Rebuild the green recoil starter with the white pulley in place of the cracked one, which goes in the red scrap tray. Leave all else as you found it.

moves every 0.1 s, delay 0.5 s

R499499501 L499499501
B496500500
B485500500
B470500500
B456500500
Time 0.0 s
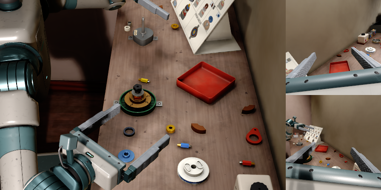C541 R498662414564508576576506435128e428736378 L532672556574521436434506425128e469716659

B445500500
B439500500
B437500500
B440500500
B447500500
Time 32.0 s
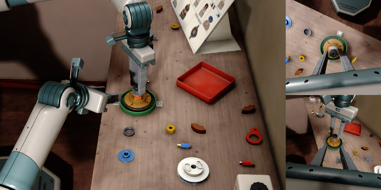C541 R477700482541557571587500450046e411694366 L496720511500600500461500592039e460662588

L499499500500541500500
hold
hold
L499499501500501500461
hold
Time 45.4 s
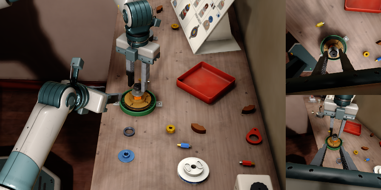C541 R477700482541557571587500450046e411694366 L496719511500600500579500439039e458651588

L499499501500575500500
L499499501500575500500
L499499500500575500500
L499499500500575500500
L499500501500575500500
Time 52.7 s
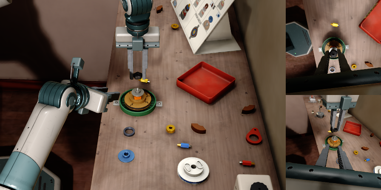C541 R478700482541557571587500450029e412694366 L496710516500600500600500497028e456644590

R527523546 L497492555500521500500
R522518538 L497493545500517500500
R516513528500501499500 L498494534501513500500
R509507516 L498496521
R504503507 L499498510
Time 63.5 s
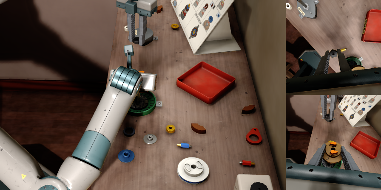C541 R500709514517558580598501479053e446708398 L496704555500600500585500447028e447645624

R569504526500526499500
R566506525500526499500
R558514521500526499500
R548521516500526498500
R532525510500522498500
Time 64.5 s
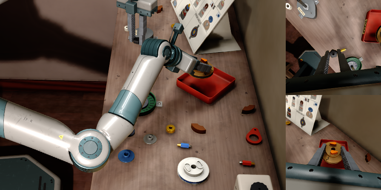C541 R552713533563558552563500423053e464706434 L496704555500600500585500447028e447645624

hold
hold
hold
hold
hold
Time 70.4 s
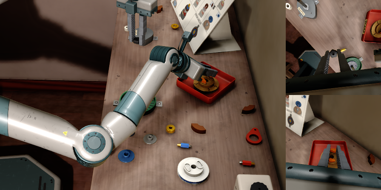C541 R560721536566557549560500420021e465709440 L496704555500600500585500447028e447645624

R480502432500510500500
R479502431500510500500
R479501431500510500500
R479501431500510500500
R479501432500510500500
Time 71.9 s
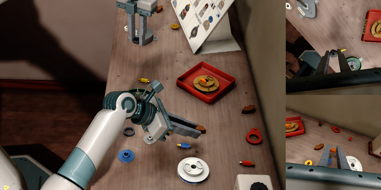C541 R537719457579559519523500403021e431707382 L496704555500600500585500447028e447645624

hold
hold
hold
hold
hold
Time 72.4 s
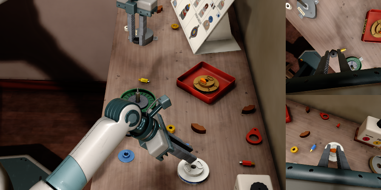C541 R532721440566574515521501402021e428700377 L496704555500600500585500447028e447645624

hold
R499499502
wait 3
R504499502
R510499504
R517500506
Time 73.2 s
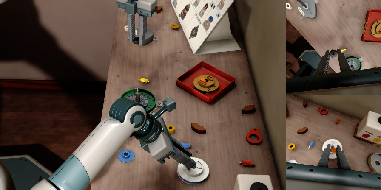C541 R532723438562578513521500402021e429699378 L496704555500600500585500447028e447645624

R521501507
R520502506499500499500
R516502505
R510504503
R504504502
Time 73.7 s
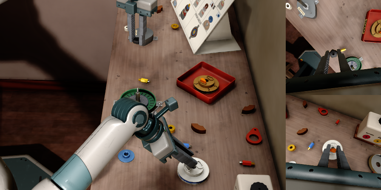C541 R534723439561578513521500402021e431700380 L496704555500600500585500447028e447645624

R501505501
R499504501
R500503501
hold
R501500501
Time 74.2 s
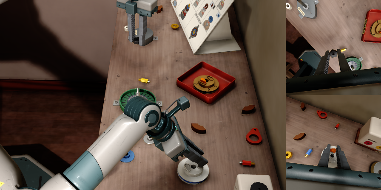C541 R541725440562578513521499402021e435701384 L496704555500600500585500447028e447645624

R501500501
R501499501501500496500
R500498501502500492500
R499498501503500487500
R498499501504500484500
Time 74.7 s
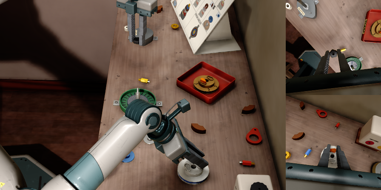C541 R541727441562577513521499402021e435702384 L496704555500600500585500447028e447645624

R497499500504500482500e474513484
R497499501504500483500
R497498501503500487500
hold
hold
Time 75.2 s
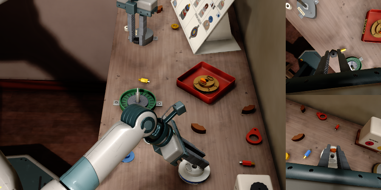C541 R542727441570570515521499402021e430705381 L496704555500600500585500447028e447645624

hold
hold
hold
R499499501500500500519
hold
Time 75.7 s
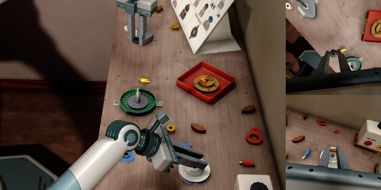C541 R541727441580557517521500402021e423708377 L496704555500600500585500447028e447645624

hold
hold
hold
hold
hold
hold
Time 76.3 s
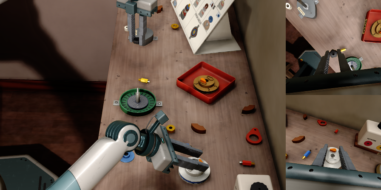C541 R541727441581557517521500402040e423708377 L496704555500600500585500447028e447645624

R499490501500499500500
R499482504500497500500
R501475517500495500500
R503475533500493500500
R505482551500492500500
R507489563499491500500e536504532
R508495571499490500500
R508497574500490500500
R508498574500491500500
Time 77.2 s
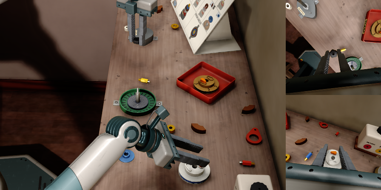C541 R542721445580557521525500403040e426706378 L496704555500600500585500447028e447645624

R508497574500491500500
R507498574500491500500
R508497574500491500500
R507498574500491500500e531501549
R508498574500490500500e529498550
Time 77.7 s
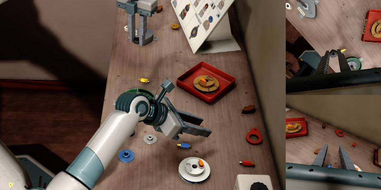C541 R546719471576557530537500407040e440709392 L496704555500600500585500447028e447645624

R507498574500490500500
R507498573500491500500
R506499568500492500500
R506501560500493500500
R504504545500493499500
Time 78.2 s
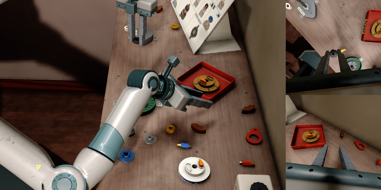C541 R550719501571558540549500413040e453710411 L496704555500600500585500447028e447645624

R502508531501494499500
R500507516
R499504507
hold
hold
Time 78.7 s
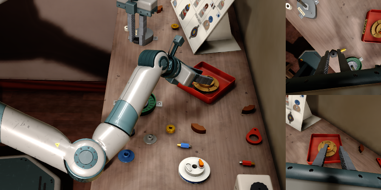C541 R553719525566558547558500418040e461709427 L496704555500600500585500447028e447645624

hold
hold
hold
R499499499
hold
hold
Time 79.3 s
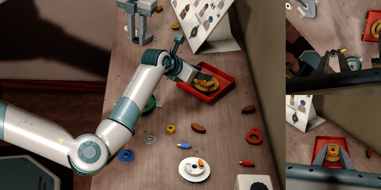C541 R553721531565557550561500421040e462710433 L496704555500600500585500447028e447645624

hold
R499503499
R500508499
R500512499
R500512500
R500508500
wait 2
R498500500500499500460
hold
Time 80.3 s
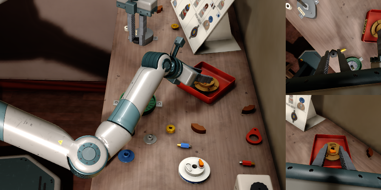C541 R554724531565557550561500421040e461712432 L496704555500600500585500447028e447645624

R499499500
hold
hold
R499499500
hold
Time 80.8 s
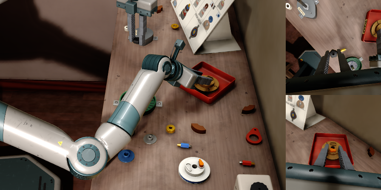C541 R554726531564557551562500421021e461713432 L496704555500600500585500447028e447645624

hold
R499494500499501500500
R499488499
R498478496500503500500
R497472489500505500500
R493475472500508500500
R490483453500509500500
R486492438500510500500
R485497431500511500500e479502449
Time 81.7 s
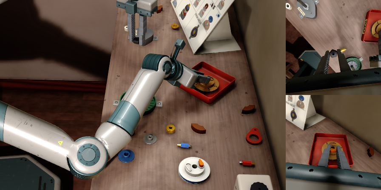C541 R554724531565558550561500421021e462711433 L496704555500600500585500447028e447645624

R484500429500511500500
R484500428500511500500
R483501428500511500500
R483501428500511501500
R483501429500511501500
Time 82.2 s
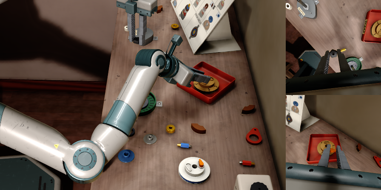C541 R551717516570558542552500415021e458710420 L496704555500600500585500447028e447645624

R483501429500511500500
R483501429499511500500
R483501428499510501500e464490457
R484501430498509505500e468484461
R486501432497507509500e473478466
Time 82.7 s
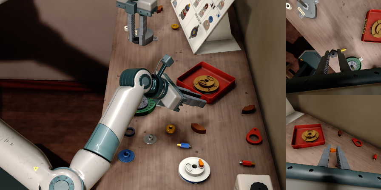C541 R545717490575557532540500408021e448711403 L496704555500600500585500447028e447645624

R488502437496504514500
R489504444496502518500
R491509458496501518500
R492512473496500516500
R495511487
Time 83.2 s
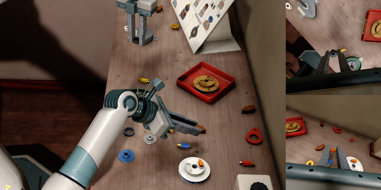C541 R538718461578559521526500403021e434708385 L496704555500600500585500447028e447645624

hold
R498502500499500502500
hold
hold
hold
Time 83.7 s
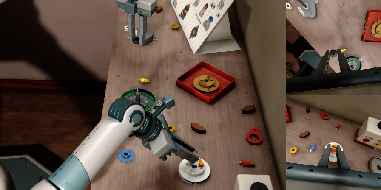C541 R534722439563576515522500403021e429699378 L496704555500600500585500447028e447645624

hold
hold
hold
R499498502
hold
hold
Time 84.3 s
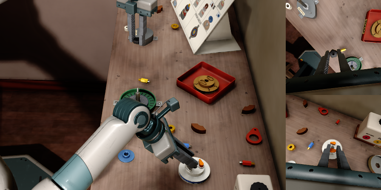C541 R533723438561578514523500403021e430699379 L496704555500600500585500447028e447645624

hold
R499503501
R499507501501501499500
R498509500
R498507500
R499504500
R500501501
R501500501
R501500502
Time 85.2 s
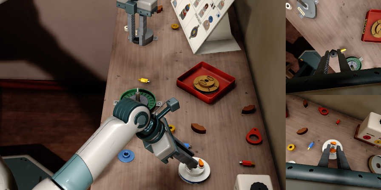C541 R534724439561578514522500402021e429700379 L496704555500600500585500447028e447645624

R501499501500500496500
R500499501501500492500
R499499500503500487500
R498499500504500484500
R497498501504499482500
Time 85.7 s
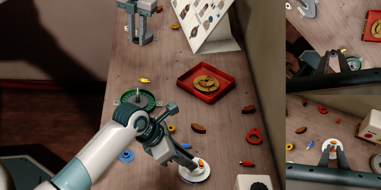C541 R534726438561578514522501402021e429701379 L496704555500600500585500447028e447645624

R497498501504499483500
R497499502503499487500
hold
hold
hold
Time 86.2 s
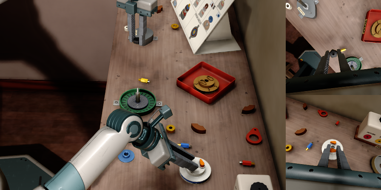C541 R534727438571568516522500402021e422704374 L496704555500600500585500447028e447645624

hold
R499498500500500500519
hold
R499499501
R499499501
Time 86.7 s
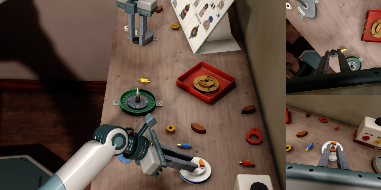C541 R534727439580557519523500403021e416706372 L496704555500600500585500447028e447645624

hold
hold
hold
hold
R501493502500500500534
R504488502499499500500
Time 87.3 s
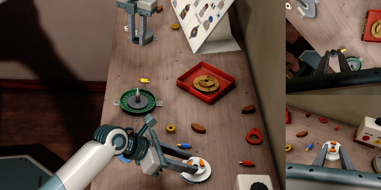C541 R534727438580557519523501403040e416706372 L496704555500600500585500447028e447645624

R509486504499498500500
R512490505499496500500
R510494505
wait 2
R499498501500500500500
hold
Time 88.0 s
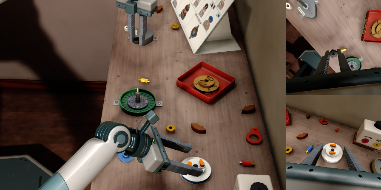C541 R536724439580557520524500403074e419705373 L496704555500600500585500447028e447645624

hold
R500505500
R499511500
R499515500
R499515501
R499513501
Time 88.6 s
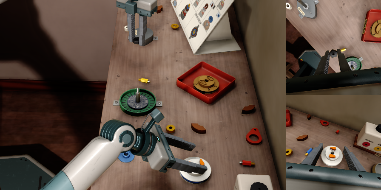C541 R538723440579558521526500403074e420705374 L496704555500600500585500447028e447645624

R499511501e500503501
R499507501
hold
hold
R499499501500500500460
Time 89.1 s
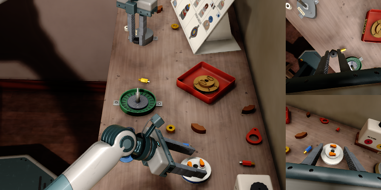C541 R538729440579558521526500403074e419707374 L496704555500600500585500447028e447645624

R499499501500500500460
R499499501500500500460
R498499501500500500490
R498499501500500500490
R498499501500500500490
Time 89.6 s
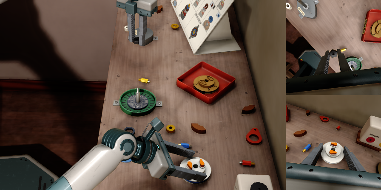C541 R538731440579557521526500403074e419707374 L496704555500600500585500447028e447645624

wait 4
R499492501500499500500
R499483501500497500500
R499467502500494500500
R497455505500491500500
R491447516500486500500
R483446530500483500500
R474458546501481500500
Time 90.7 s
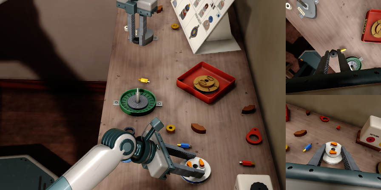C541 R538731440579558521526500403054e419707374 L496704555500600500585500447028e447645624

R467473558501481500500
R463487566501482499500e513500509
R461493569500483499500
R460495569500483500500
R459496569500483500500
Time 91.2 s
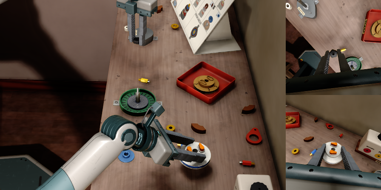C541 R536715444575558532539500408054e420700373 L496704555500600500585500447028e447645624

R459497568500483500500
R459496568500483500500
R459496568500484500500
R460496568500484500500e529507529
R462499564501484500500
